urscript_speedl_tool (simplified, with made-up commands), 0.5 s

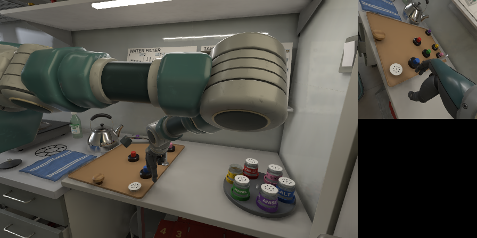R -95 364 568, 0 100 -1, -31 1 95, 58, tips 15 10 124, 24 84 125, 6 83 125, -10 40 66, -21 39 59. Base. Camera 1303, 0 27 96, 100 0 0

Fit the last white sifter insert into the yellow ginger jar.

speedl(in_tool([0.073, 0.033, 0.029, 0.00, -0.01, -0.70]), a=5)
rq_move(100)
set_thumb([0.000, 0.000, 0.000])
set_index([0.000, 0.000, 0.000])
set_middle([0.000, 0.000, 0.000])
set_ring([0.000, 0.000, 0.000])
set_little([0.000, 0.000, 0.000])
set_base([0.000, 0.000, 0.000])
